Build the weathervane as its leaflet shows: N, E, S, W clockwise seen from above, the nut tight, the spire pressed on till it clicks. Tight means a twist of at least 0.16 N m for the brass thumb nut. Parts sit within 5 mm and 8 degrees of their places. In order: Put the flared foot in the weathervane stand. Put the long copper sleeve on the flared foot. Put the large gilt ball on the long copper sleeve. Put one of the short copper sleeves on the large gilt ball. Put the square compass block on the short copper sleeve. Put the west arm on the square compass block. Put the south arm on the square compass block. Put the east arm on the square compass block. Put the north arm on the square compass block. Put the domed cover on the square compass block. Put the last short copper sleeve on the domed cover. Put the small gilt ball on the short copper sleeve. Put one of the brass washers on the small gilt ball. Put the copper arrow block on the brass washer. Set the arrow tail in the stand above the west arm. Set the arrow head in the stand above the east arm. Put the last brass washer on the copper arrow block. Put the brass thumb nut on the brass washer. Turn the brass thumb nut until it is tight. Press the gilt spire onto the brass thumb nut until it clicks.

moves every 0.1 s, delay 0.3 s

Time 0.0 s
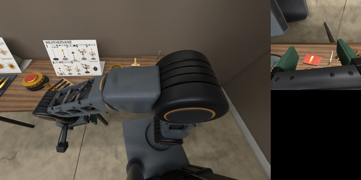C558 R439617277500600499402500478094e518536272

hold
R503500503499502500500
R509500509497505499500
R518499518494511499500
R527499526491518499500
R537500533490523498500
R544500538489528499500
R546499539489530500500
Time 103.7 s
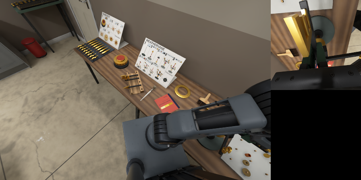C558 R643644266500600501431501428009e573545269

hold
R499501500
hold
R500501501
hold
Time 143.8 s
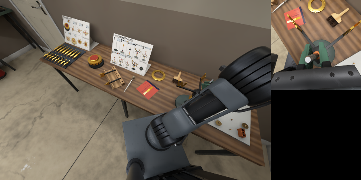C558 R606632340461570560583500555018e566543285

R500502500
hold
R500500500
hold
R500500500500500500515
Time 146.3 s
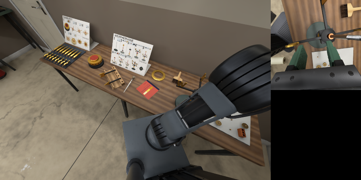C558 R602623322472591531533479592050e547536277

R478492520497464484500
R479493522497464485500
R480494523497464487500
R484494522497467489500
R487495520497472491500
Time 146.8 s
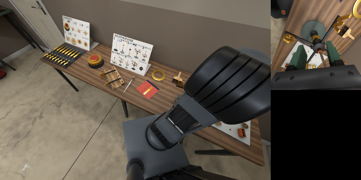C558 R588618331490599512460485591050e535534273

R490496514497481494500
R494498509498489497500
R497499504499494499500
hold
hold
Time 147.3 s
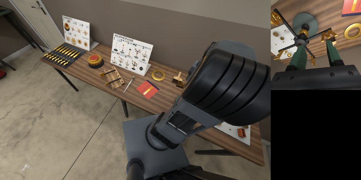C558 R581615340502600504423499564050e534534273

R501500500501501500500
hold
hold
B499500499
B494500492
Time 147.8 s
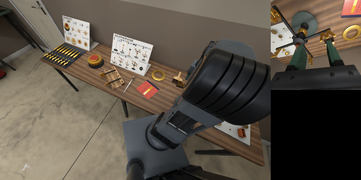C558 R581615340502600505422499562050e534534273

B485500477
B475501464
R501500498500500500500 B467501456
B461501450
B459501444
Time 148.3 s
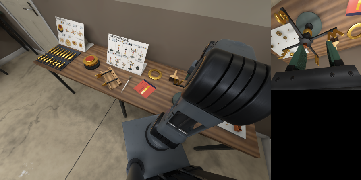C558 R581616340502600504422499562050e534534273

B459501442
B462501446
B468500453
B477500466
B487499481
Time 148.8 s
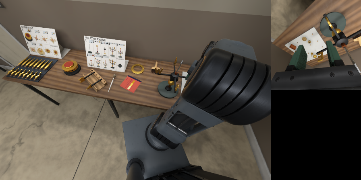C558 R581616340502600504422499562050e534534273

R499500502 B496499492
B504499489
B510499475
B515498459
B520498447
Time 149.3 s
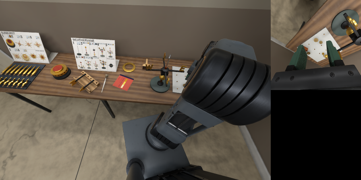C558 R581615341502600505422499562050e534534273

R501500500 B524498440
B526497434
B528497427
B529497427
R500500500 B530497428
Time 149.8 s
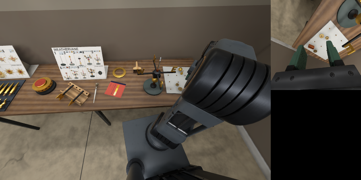C558 R582615340503600504422499562050e534534273

B529497430
B527497436
B524498444
B520498453
B515498464
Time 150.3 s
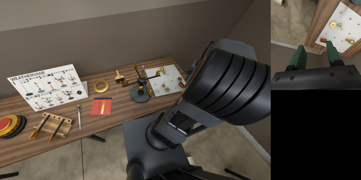C558 R582615340502600504422499562050e534534273

R500500499 B510499476
R499500500 B505499490
hold
hold
hold
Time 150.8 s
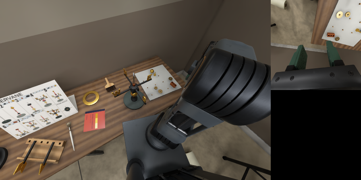C558 R581616340502600504422499562050e534534273

hold
R499503505499496499500 B500500500
R497507511497490498500
R495514520495482496500
R493519529493474495500
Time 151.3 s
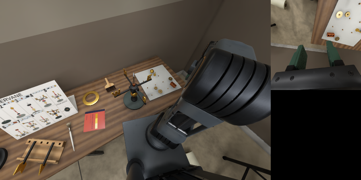C558 R581616341503600504420500560050e535534274

R490523536492467493500
R488527541491463492500
R486528543490462491500
R485528544490462490500
R484527545491461490500
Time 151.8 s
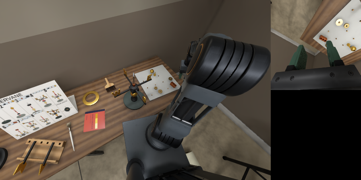C558 R576627358515599494402516511050e541537291

R483527545491461489500
R482527545490461489500
R482527546490462489500
R481527547491462488500
R480527546491462487500
